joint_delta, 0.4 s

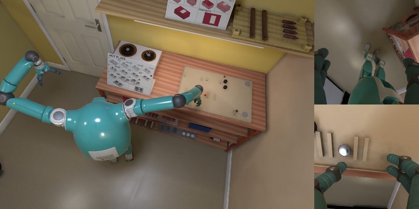R joints 78 123 -121 75 -51 57 -124, 122 -755 910, -1 0 -100, -27 -96 1, 70, tips 0 -44 144, 12 43 145, -12 43 145. L joints 112 91 -70 108 -61 108 -14, 359 320 1195, 0 0 -100, 47 -88 0, 126, tips 0 75 145, 12 -74 147, -12 -74 147. Torso joints 481. Base. Camera -546 -268 2313, 45 -11 -89, -18 -98 3

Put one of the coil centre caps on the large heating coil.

R487496495524480464523499t500500500i500501500m500500500 B500500500
